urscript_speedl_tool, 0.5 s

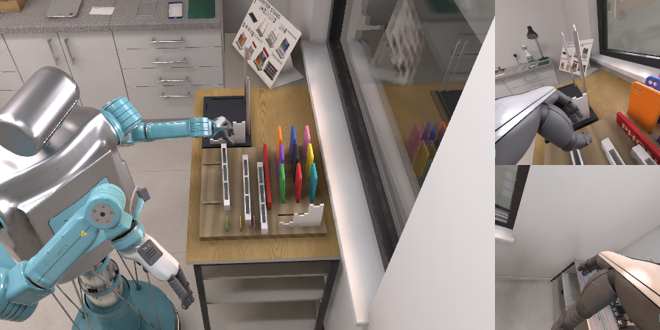R -168 885 466, 0 100 0, 79 0 -61, 96, tips 15 -12 123, 21 106 124, 4 106 125. L -68 1298 1305, 49 87 5, 5 2 -100, 32, tips 15 -23 125, 21 -70 126, 4 -70 126. Base. Camera 1466, 0 75 67, 100 0 0

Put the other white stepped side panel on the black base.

speedl(in_tool([0.000, 0.000, 0.000, 0.00, 0.00, 0.00]), a=5) # right
rq_move(0) # right
set_thumb([0.000, 0.000, 0.000]) # right
set_index([0.000, 0.000, 0.000]) # right
set_middle([0.000, 0.000, 0.000]) # right
speedl(in_tool([0.071, 0.210, 0.077, -0.02, 0.12, 0.00]), a=5) # left
rq_move(170) # left
set_thumb([0.000, 0.000, 0.000]) # left
set_index([0.000, 0.000, 0.000]) # left
set_middle([0.000, 0.000, 0.000]) # left
set_base([0.000, 0.000, 0.000])
